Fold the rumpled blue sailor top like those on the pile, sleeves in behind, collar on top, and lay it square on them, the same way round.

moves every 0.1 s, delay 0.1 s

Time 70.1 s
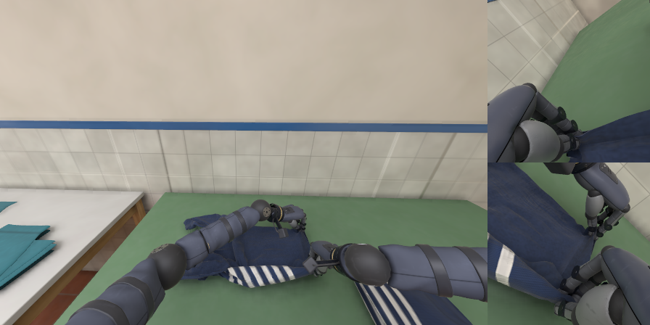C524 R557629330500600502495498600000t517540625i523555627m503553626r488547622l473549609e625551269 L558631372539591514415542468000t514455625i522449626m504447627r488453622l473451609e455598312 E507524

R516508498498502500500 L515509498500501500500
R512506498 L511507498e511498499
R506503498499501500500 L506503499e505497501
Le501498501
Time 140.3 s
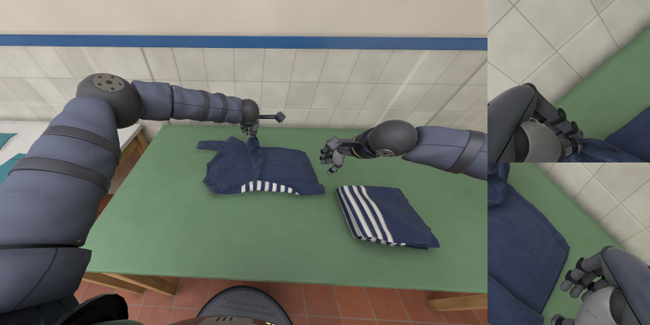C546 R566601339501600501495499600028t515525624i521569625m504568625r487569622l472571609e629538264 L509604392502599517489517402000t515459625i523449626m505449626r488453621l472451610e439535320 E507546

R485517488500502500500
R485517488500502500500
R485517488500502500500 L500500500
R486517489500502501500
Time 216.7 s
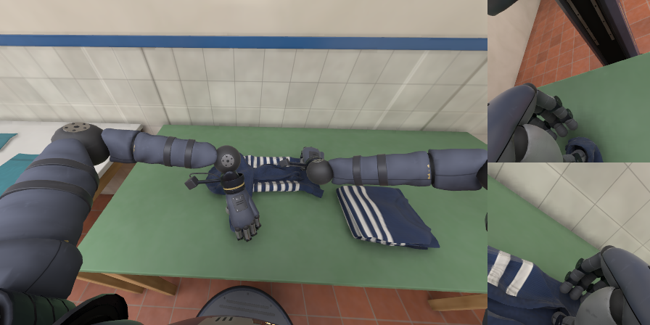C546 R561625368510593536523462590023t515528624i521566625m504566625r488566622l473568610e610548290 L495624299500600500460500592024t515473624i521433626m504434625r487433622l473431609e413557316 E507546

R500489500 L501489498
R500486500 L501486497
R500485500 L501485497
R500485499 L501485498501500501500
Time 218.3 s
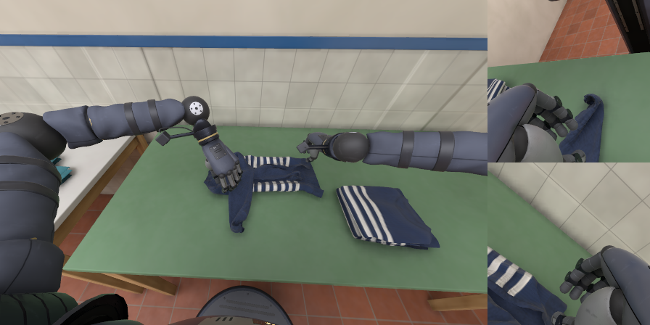C546 R558603358499597522496478597023t515528624i521566625m504566625r488566622l473568610e620533276 L481601327500600500431500572024t515473624i521433626m504434625r487433622l473431609e399548308 E507546

R492495484495488499500e506497491 L491502530501492501500e504498501
R491497482496488499500e508503490 L494505530501493500500e505502503
R491499481496487499500e506501492 L495507529500493500500e508504504
R490498482496487499500 L495508529500492500500
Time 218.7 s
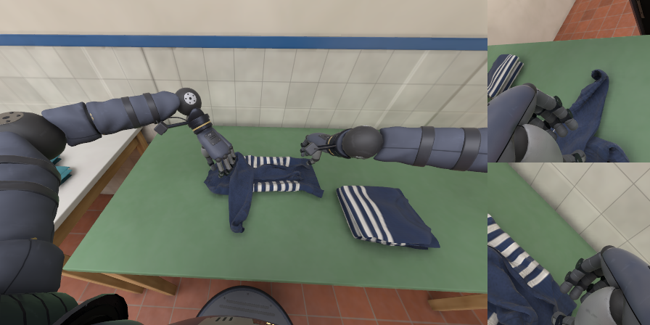C546 R554601350498599516478484596023t515528624i521566625m504566625r488566622l473568610e622532272 L477602340500600500423500563024t515473624i521433626m504434625r487433622l473431609e401548309 E507546

R490498482495487498500 L495508530501492500500
R490498481495487498500e503498494 L495508530501493500500
R490498481495487499500e504504495 L495507530500493500500
R491498481496487499500 L495507530500492500500
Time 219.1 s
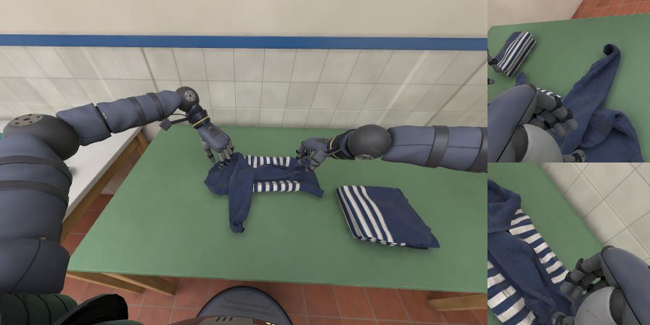C546 R550600342498600508458492591023t515528624i521566625m504566625r488566622l473568610e624531270 L475605353500600500416500554024t515473624i521433626m504434625r487433622l473431609e405550312 E507546

R490498482496487498500 L495507530501492500500
R490498482496487498500e499497499 L495507528501493500500e514502507
R491498485496490499500e500497499 L495506523500494500500
R495499489497493499500e500497499 L497503517500496500500
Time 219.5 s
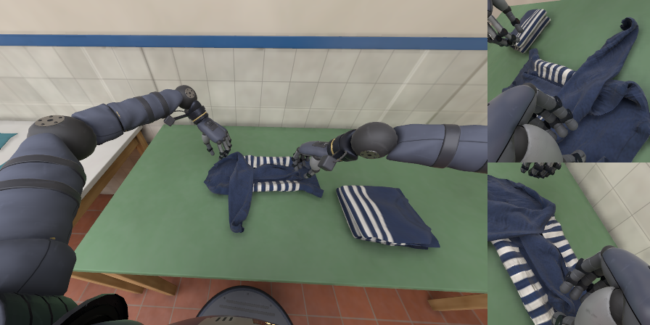C546 R546599334499600502442498581023t515528624i521566625m504566625r488566622l473568610e624530269 L472608366500600500410500544024t515473624i521433626m504434625r487433622l473431609e411552315 E507546

R498500494 L499502508501498501500
hold
hold
hold
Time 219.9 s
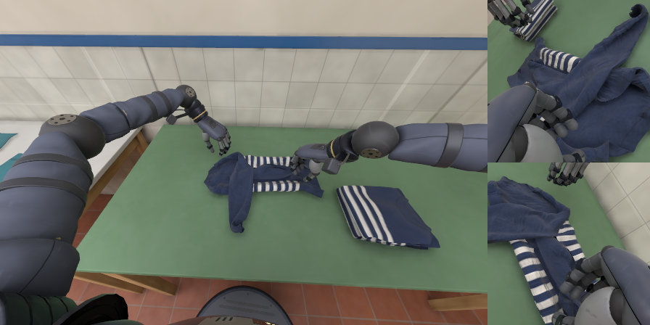C546 R545599331500600500438500579023t515528624i521566625m504566625r488566622l473568610e624529269 L472609369499600500409499541024t515473624i521433626m504434625r487433622l473431609e412552316 E507546

R493500496500497500500 L500501501500501500500t500502500i500498500m500497500r500497500l500498500
R485501491500493500500 L501502502500502500500
R477502486500490500500 L502504502500503500500t500502500
R471502483500488500500 L502505502500504500500
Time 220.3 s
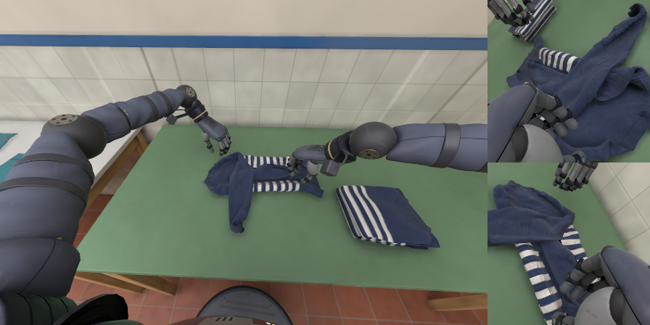C546 R540600329500600500433500574023t515528624i521566625m504566625r488566622l473568610e622529271 L472610370499600500410499543028t515474624i521432626m504431625r487431622l473429609e414553316 E507546

R468502482500487501500 L502505502500504499500
R468503481499486501500e486495516 L502505503500504499500
R468503481499486500500 L502506503500505500500
R469502481500486500500 L502505503499505500500
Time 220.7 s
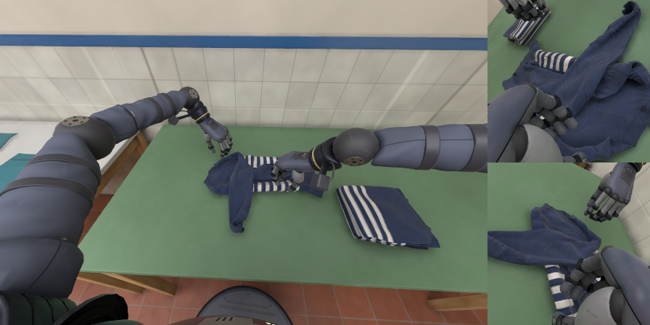C546 R527601321500600500419500559023t515528624i521566625m504566625r488566622l473568610e616527278 L473612371500600500413500549029t515475624i521431626m504431625r487430622l473429609e418555318 E507546

R469504481500487500500 L502505503500504500500
R470506482500487501500 L503505503500504500500
R471509483500486501500 L503506503500505500500
R472512483500486500500e478502520 L503506503500505500500
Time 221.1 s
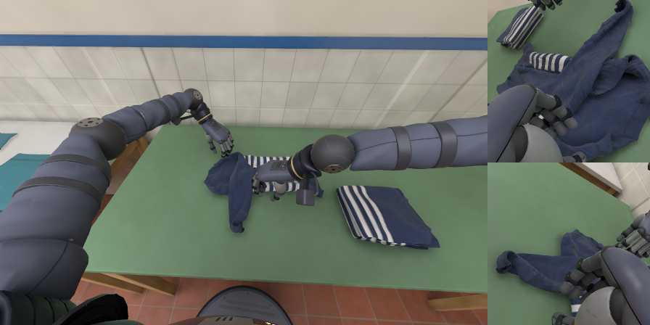C546 R513603313500600500409500541023t515528624i521566625m504566625r488566622l473568610e608528286 L474614372500600500416501555029t515475624i521431626m504431625r487430622l473429609e423557319 E507546

R472513484500487500500 L503506503500505500500
R473514485500487500500 L502506504500505500500
R473514485500487501500 L503506504500504500500
R474513485500487501500 L503505503500504501500
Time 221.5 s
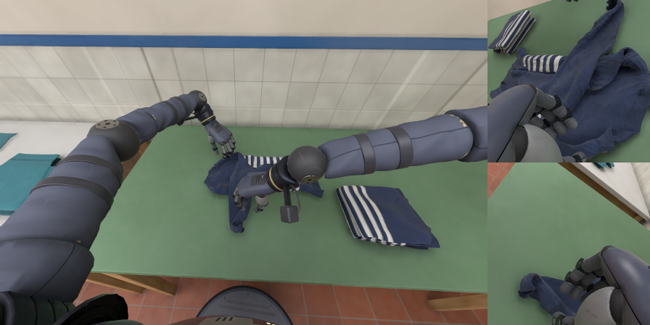C546 R501609305500600500402500522023t515528624i521566625m504566625r488566622l473568610e597531295 L475617374501600500421501561029t515475624i521431626m504431625r487430622l473429609e430559321 E507546

R479511487500489500500 L502505502500504501500
R485508491500492500500 L501504501500503500500
R492504495 L501502501
hold
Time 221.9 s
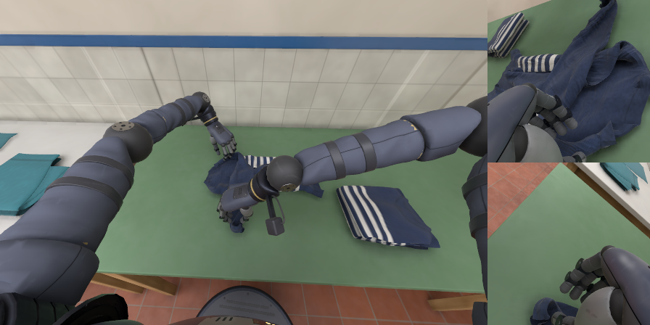C546 R493613301500600500400500507023t515528624i521566625m504566625r488566622l473568610e590533300 L476619374500600499424501565029t515475624i521431626m504431625r487430622l473429609e435560321 E507546

hold
hold
R498503501
R496506502 L499501500
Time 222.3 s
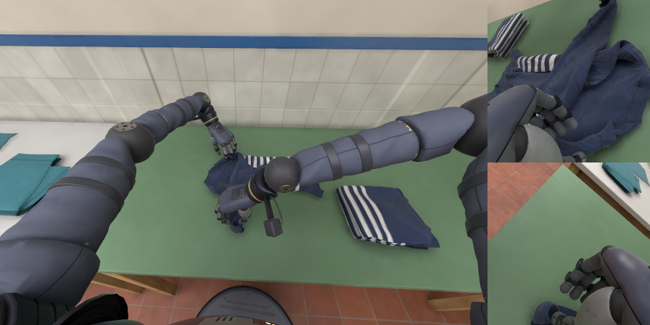C546 R493613300500600500400500507023t515528624i521566625m504566625r488566622l473568610e590534300 L476619375500600500424500565029t515475624i521431626m504431625r487430622l473429609e435560321 E507546

R494510503500501500500e490504505 L500503500
R493512504e489506506 L500505500501500500500
R494513503501501500500e492506505 L500505500
R495512502e495507504 L499506500
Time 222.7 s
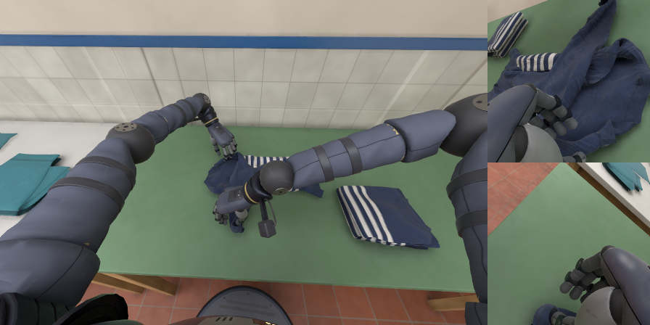C546 R490618302500600500400500509023t515528624i521566625m504566625r488566622l473568610e586536302 L476621375500600500424500565029t515475624i521431626m504431625r487430622l473429609e434561321 E507546

R497511501500501500500 L500507500
R499510501 L501508500
R500511500 L501508499
R500511499 L500507499
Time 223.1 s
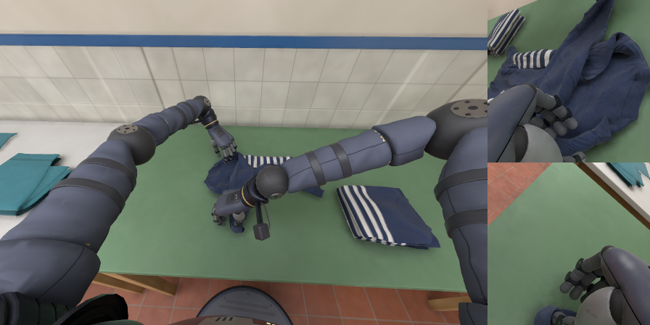C546 R489623302500600500400500510023t515528624i521566625m504566625r488566622l473568610e585540303 L476624375500600500424500565029t515475624i521431626m504431625r487430622l473429609e435563321 E507546

R500508500 L500506500
R500505500 L500504500
R500503500 L500502500
hold
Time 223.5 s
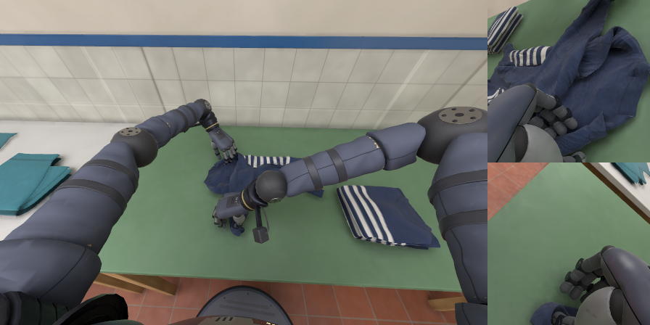C546 R489626302500600500400500510023t515528624i521566625m504566625r488566622l473568610e584542304 L476626375500600500424500565029t515475624i521431626m504431625r487430622l473429609e435564321 E507546

hold
Ri500501500r500499500l500499500 Lt500499500i500501500m500501500r500502499l500501500
Rt500505500i500497500m500496500r500495500l500495500 L500500500t500495500i500506500m500505500r500506499l500505500
L499500501r500506500
Rm500496500r500494500l500494500 L498500502i500506500m500505500l500504500
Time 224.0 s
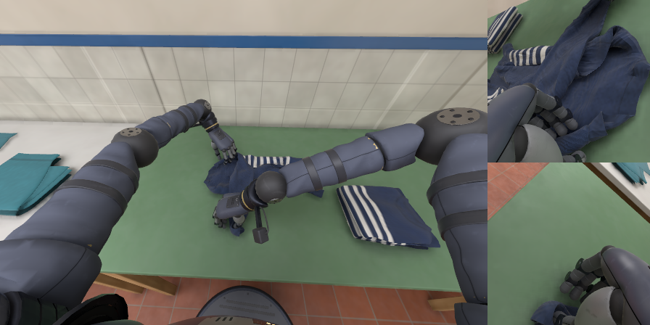C546 R489626302500600500400500510018t515531624i521564625m504563625r488562622l472565610e584542304 L475626375500600500424500565021t515471624i521436626m504434625r487435621l473433609e436564321 E507546

Rt500504500i500497500m500496500r500494500l500494500 L497500502t500496500i500506500m500505500r500505500l500504500
Rt500503500i500497500m500496500r500494500l500494500 L497500502i500506500m500505500r500506500l500504500
Rt500503500i500497500m500496500r500494500l500494500 L497500502t500497500i500506500m500505500r500506500l500504500
R500499499t500504500i500497500m500496500r500494500l500494500 L497500502500501501500t500496500i500506500m500505500r500505500l500504500
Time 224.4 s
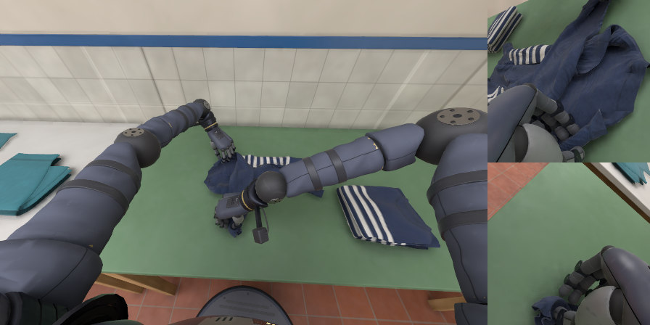C546 R489626302500600500400500510010t515535624i521560625m504559625r488555622l472558610e584542304 L474626376500600500424500565012t515468624i521442626m504440625r487441622l473437609e437564321 E507546

R500499499500499500500i500497500m500496500r500494500l500494500 L498500502t500496500i500506500m500505500r500506500l500504500
Rt500504500i500497500m500496500r500494500l500494500 L498500502t500496500i500507499m500506500r500506500l500504500
Rt500504500i500496500m500495500l501495499 Lt500495500i500507499m500506500r500506500l500504500
Rt500504500m500495500 L499500501t500494500i500507498m500506499r500506499l500504500
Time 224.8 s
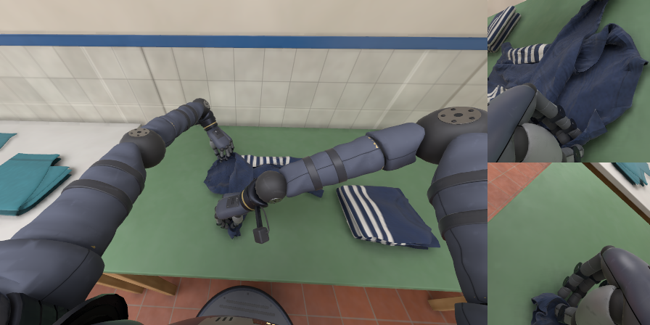C546 R489626302500600500400500509002t515539624i521557625m504554625r487548622l472550610e584542304 L473626377499600500424499565004t515466625i521448626m503445626r487447622l472442609e440565321 E507546

Rt500504500i500496500m500495500 Lt500493499m501507499r500506499l500504500
Rt500506500i500495500m500495500 Lt500497499m501507499l500504500
Rt500507500m500495500 Lt501489497i499506498m501504498l500506500
Rt500504499i500493499 Lt502476491i498512495m500506496
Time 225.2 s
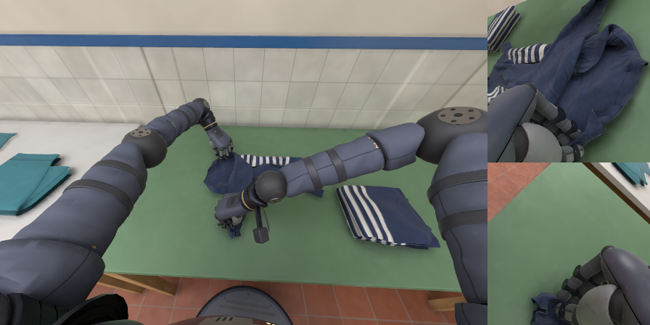C546 R489626302500600500400500509000t515539626i521555626m504551627r488547622l473549609e584542304 L473626377499600500424499565002t515466626i522449626m504449627r487453621l472447609e441565322 E507546

Rt500503498i500492498 Lt504465485i497518492m501509494
Lt504463483i497520491m501510494
Rt500517496i499495498m501495497
Rt502530491i499490496m501493496
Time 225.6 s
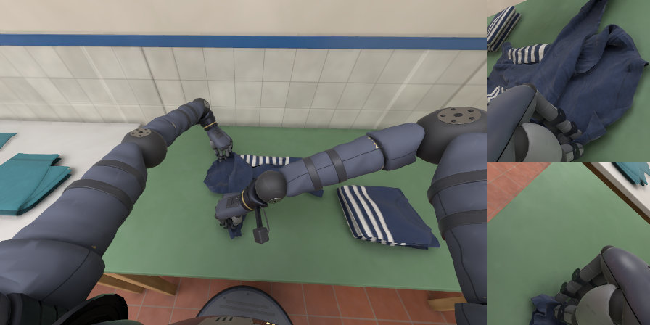C546 R489626302500600500400500509000t515537626i521552626m504549627r488547622l473549609e584542304 L473626377499600500424499565000t515464625i522449626m505448626r487453621l472451609e441565322 E507546

Rt504541483i498484492m501490494
Rt504541481i498481491m501488493
hold
hold
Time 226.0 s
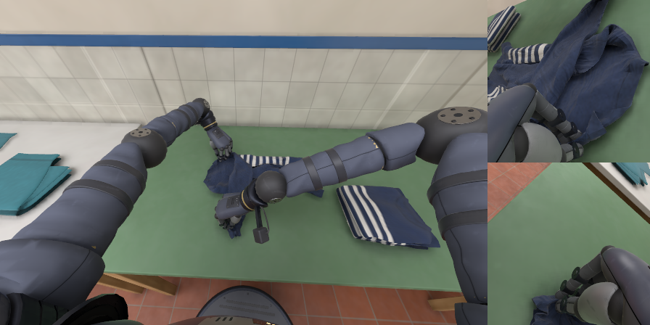C546 R489626302500600500400500509000t516544625i521555627m503549626r488547622l473549609e584542304 L473626377499600500424499565000t515464625i521449626m505448626r487453621l472451609e441565322 E507546

hold
R500496501500502500500 L499500500499499500500
R501491501500504500500 L499499500499498500500
R501486502500505500500 L499498501500497500500
R501482503500506500500 L498497501500496500500
